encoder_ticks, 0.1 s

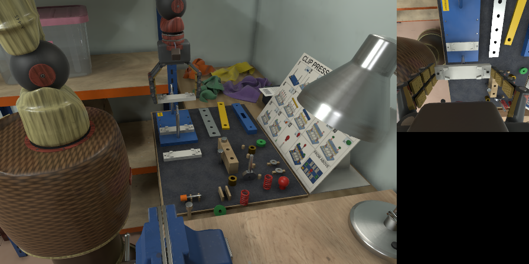R joints -19 -12 31 123 -2 38 -72, 366 111 138, 1 -2 -100, 100 4 1, 121. Torso joints 249. Camera 309 -720 551, 13 83 -55, 99 -15 0
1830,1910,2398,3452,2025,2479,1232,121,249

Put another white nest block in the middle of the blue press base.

1752,1957,2422,3422,2042,2437,1297,111,249
